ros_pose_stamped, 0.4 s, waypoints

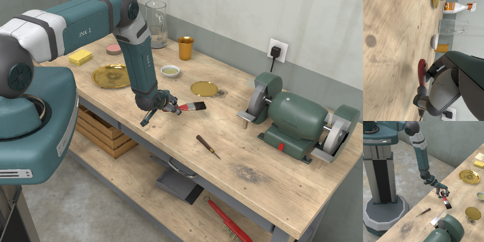R 413 538 47, 71 18 -68, -21 98 4, 4, tips 17 33 106, 18 60 107, 6 45 62. Camera 334 -556 856, 6 78 -62, 100 -5 3
pose: {position: {x: 0.4126, y: 0.5379, z: 0.0472}, orientation: {x: -0.087, y: 0.911, z: 0.061, w: 0.398}}
gripper: {position: 0.0044}
thumb: {thumb_x: 0.0171, thumb_y: 0.0333, thumb_z: 0.1058}
index: {index_x: 0.0181, index_y: 0.0603, index_z: 0.1075}
middle: {middle_x: 0.0062, middle_y: 0.0452, middle_z: 0.0624}

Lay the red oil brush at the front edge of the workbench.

pose: {position: {x: 0.2710, y: 0.5998, z: 0.0566}, orientation: {x: -0.199, y: 0.893, z: 0.109, w: 0.389}}
gripper: {position: 0.0000}
thumb: {thumb_x: 0.0174, thumb_y: 0.0388, thumb_z: 0.1037}
index: {index_x: 0.0190, index_y: 0.0545, index_z: 0.1050}
middle: {middle_x: 0.0063, middle_y: 0.0445, middle_z: 0.0624}
